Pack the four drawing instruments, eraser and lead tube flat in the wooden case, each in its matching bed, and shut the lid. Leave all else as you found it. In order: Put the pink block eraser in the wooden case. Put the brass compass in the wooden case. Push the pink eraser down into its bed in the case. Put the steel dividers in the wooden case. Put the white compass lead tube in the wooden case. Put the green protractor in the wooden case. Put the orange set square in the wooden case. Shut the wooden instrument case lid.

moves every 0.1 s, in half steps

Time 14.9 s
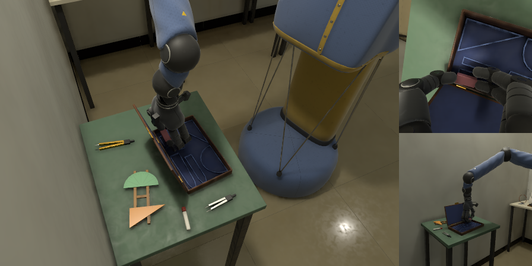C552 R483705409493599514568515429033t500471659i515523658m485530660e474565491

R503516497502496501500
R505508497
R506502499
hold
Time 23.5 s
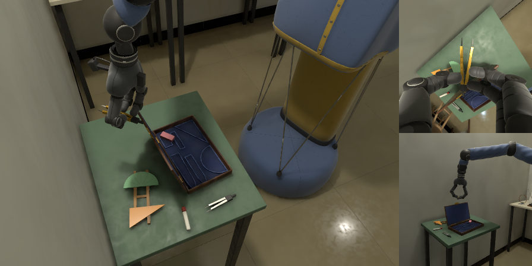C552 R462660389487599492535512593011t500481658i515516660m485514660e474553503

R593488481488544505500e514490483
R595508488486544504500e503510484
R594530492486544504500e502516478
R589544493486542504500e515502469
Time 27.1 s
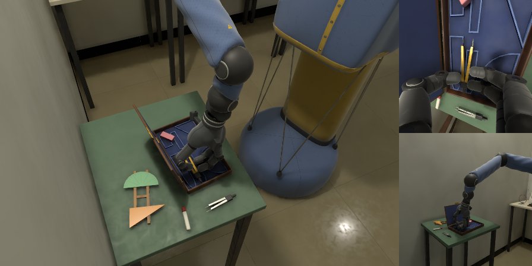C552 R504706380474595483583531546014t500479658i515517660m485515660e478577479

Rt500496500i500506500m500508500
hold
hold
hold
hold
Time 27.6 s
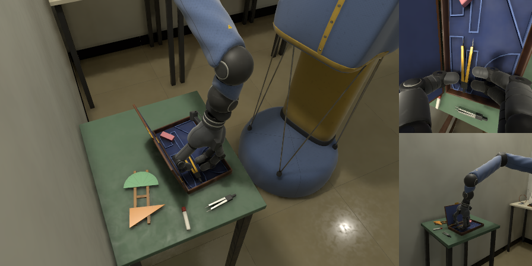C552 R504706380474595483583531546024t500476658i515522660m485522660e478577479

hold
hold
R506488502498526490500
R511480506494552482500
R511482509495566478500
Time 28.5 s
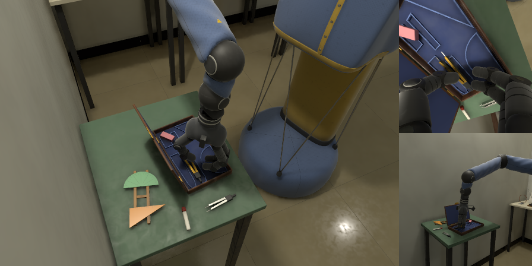C552 R509704384490599493594508468024t500476658i515522660m485522660e475580482

R512504510504576480500e497508500
R512508507506572484500e494524498
R509516508507562485500e490542500
R505512504505536491500
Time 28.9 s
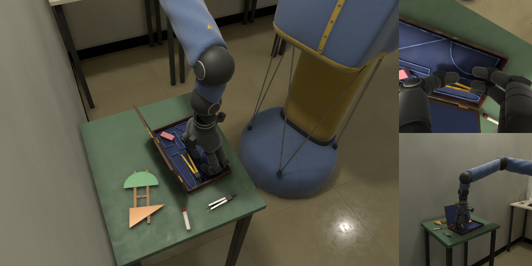C552 R510706386500600499568500427024t500476658i515522660m485522660e474584482

R504502501503512497500
R504496498500502500500
hold
hold
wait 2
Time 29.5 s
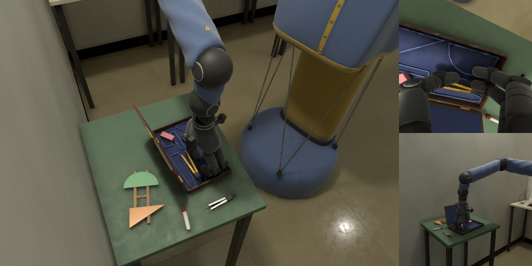C552 R510706385501600500566499425024t500476658i515522660m485522660e474585482

hold
R497502497
R491504495
R486504491500498500500
R483500489500496500500
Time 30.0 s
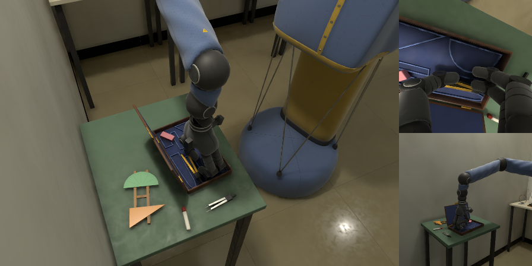C552 R508708384501600500567499426024t500476658i515522660m485522660e474586482

R483498489
R485496490499498502500
R488498493
R488498493
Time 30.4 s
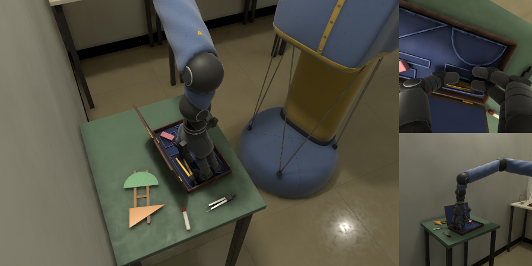C552 R505707382500600499568499427024t500476658i515522660m485522660e474586481

R492498494
R494498495
R497498497
R498496499
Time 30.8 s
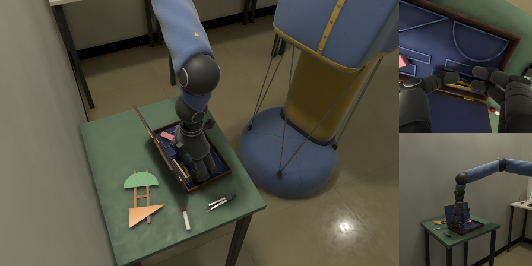C552 R503708381500600499568499427024t500476658i515522660m485522660e474587481

hold
hold
R509496502
R515492507
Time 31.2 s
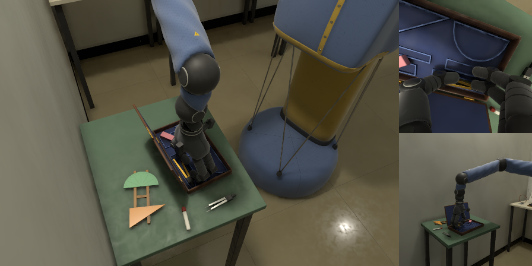C552 R503707381500600499568499427024t500476658i515522660m485523660e474586481

R513492506
hold
hold
hold
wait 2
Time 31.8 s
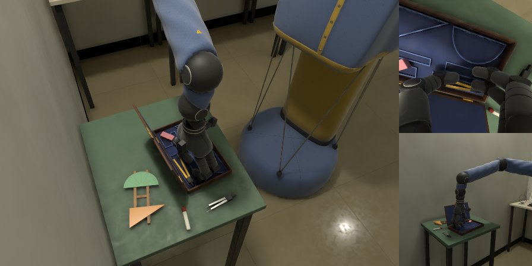C552 R504707382500600499568499427024t500476658i515522660m485523660e474586481

hold
R493480518500492500500t500492500i500508500m500508500
R480466538500482503500t500486504i500516506m500516506
R465466559498468506500t500484510i500518511m500518511e476460555
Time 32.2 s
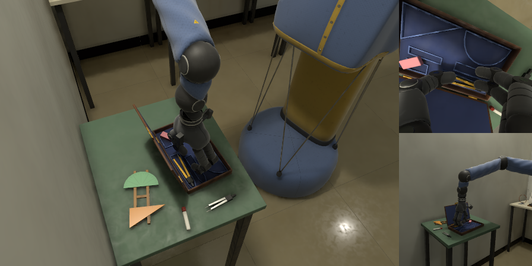C552 R501702387499600499575500433043t500467660i515532663m485533663e472583485

R456478575497458510500t500487511i500513510e470460568
R453484583498452512500i500507506m500507506e468464577
R454486581500454510500e471470577
R459496569499464507500t500497502e474484567
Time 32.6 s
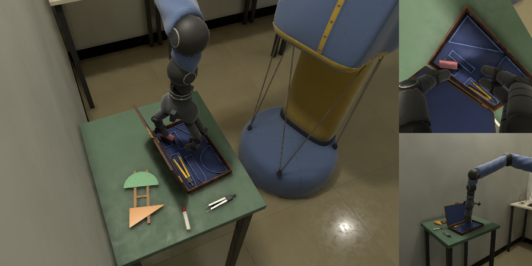C552 R490699405492600495592506462063t500457670i515543672m485543672e466574502

R468502554501478506500t500499500
R483504530503490503500t500501499
Rt500502499
R503498500500500500500t500501500
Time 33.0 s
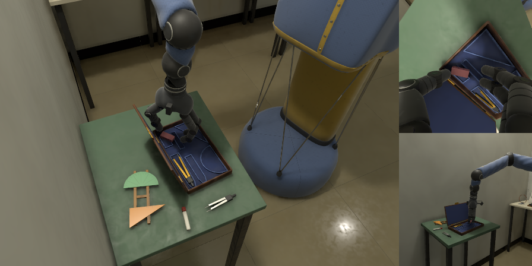C552 R487701410491599495595507469063t500457670i515543672m485543672e463573509

Rt500499500
hold
hold
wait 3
R502500501
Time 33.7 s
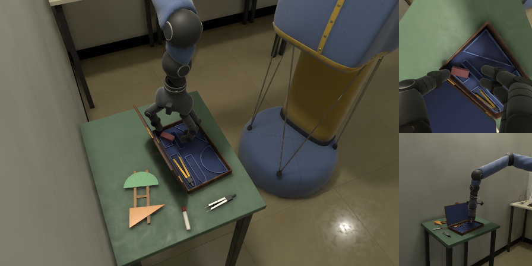C552 R487701410491599495595507469064t500456670i515543672m485543672e463573509

R501504498497502500500
R501508498494504501500
R501508498496504499500
R503508500
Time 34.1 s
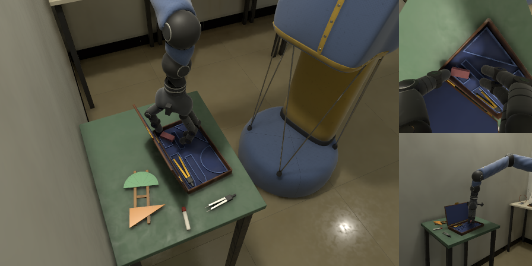C552 R486702410491599493594506466064t500456670i515543672m485543672e462575511

R503508500
R503504500499500502500
R504502498497500500500
hold
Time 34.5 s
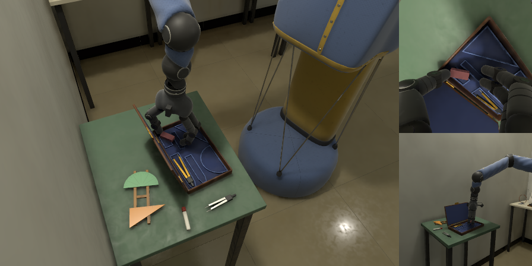C552 R487704410491599492594505466064t500456670i515543672m485543672e461576511

R504500498497504497500
R505498497495508496500
R507498495495512496500
R508500494498520499500t500501501
